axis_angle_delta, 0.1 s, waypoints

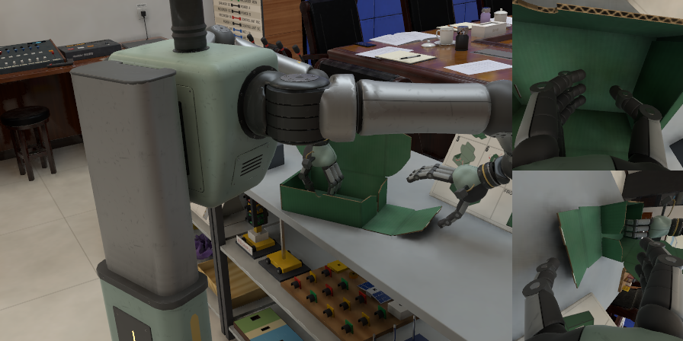R 562 -257 86, -12 83 -54, -7 54 84, 121, tips 0 -70 145, 23 69 147, 0 69 147, -23 68 147. L 532 54 41, 0 -1 -100, -13 99 -1, 36, tips 0 28 145, 23 -26 147, 0 -26 146, -23 -26 146. Base. Camera -689 -826 738, 68 62 -38, 65 -75 -7

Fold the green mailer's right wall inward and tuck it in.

right position: 0.0 0.0 0.0; rotation: -0.79 -0.50 0.34 0.5; gripper: 12.2; thumb: 0.0 0.0 0.0; index: 0.0 -0.1 0.1; middle: 0.0 0.0 0.0; ring: 0.0 0.0 0.0
left position: -0.4 -0.3 -2.0; gripper: 3.7; thumb: 0.0 0.0 0.1; index: 0.0 0.0 0.0; middle: 0.0 0.0 0.0; ring: 0.0 0.0 0.0
base: 0.0 0.0 0.0
